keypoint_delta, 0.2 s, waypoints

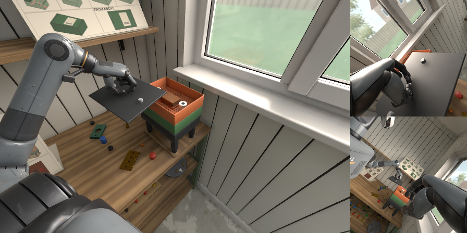R 333 173 83, -44 82 37, -63 -58 52, 24, tips 16 26 124, 25 67 124, 6 67 125, -13 40 66. L -177 289 454, 17 97 15, -91 21 -35, 0, tips 18 -35 108, 24 -52 110, 6 -45 64, -14 -43 57. Base. Head 30 42. Camera 613, 0 67 74, 100 0 0

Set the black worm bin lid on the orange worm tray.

R501500500496498502502503497t500499500i500501500m500500500r500500500 L540492532506500486505500489t502490495i499510494m500500500r500500500 B500500500
